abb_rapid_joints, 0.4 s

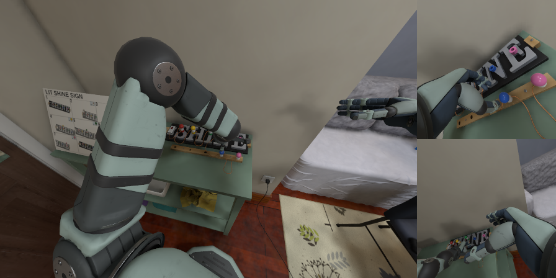R joints 146 61 68 109 35 -24 27, 487 -126 385, -1 95 -31, 96 -8 -26, 81, tips 13 -10 103, 18 89 104, 3 90 105, -11 90 102. L joints 144 -1 22 112 37 -3 33, 526 169 79, -1 0 -100, -87 -49 1, 35, tips 12 -16 104, 20 -63 105, 5 -63 105, -8 -34 55. Torso joints 683. Base. Camera 126 34 558, 62 31 -72, 44 -90 0
T_ROB_R: MoveAbsJ [146.3,61.4,67.6,109.4,34.9,-24.1,27.1], vmax, fine, tool0;
T_ROB_R: g_MoveTo 80.6;
T_ROB_R: Set_thumb [12.5,-10.3,103.3];
T_ROB_R: Set_index [17.8,89.0,104.3];
T_ROB_R: Set_middle [3.3,89.6,105.3];
T_ROB_R: Set_ring [-10.5,89.9,102.2];
T_ROB_L: MoveAbsJ [143.7,-1.4,22.4,111.6,37.3,-3.5,33.2], vmax, fine, tool0;
T_ROB_L: g_MoveTo 35.3;
T_ROB_L: Set_thumb [12.1,-15.6,104.0];
T_ROB_L: Set_index [19.6,-63.4,105.3];
T_ROB_L: Set_middle [5.4,-63.5,105.0];
T_ROB_L: Set_ring [-8.4,-33.7,55.4];
Set_torso [683.4];
Set_base [0.0,0.0,0.0];

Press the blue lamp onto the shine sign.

T_ROB_L: MoveAbsJ [144.3,-2.2,23.6,113.3,37.6,-2.9,34.6], vmax, fine, tool0;
T_ROB_L: g_MoveTo 35.5;
T_ROB_L: Set_thumb [12.3,-14.9,104.0];
T_ROB_L: Set_index [19.5,-63.4,105.3];
T_ROB_L: Set_middle [5.4,-64.1,105.3];
T_ROB_L: Set_ring [-8.4,-33.9,55.1];
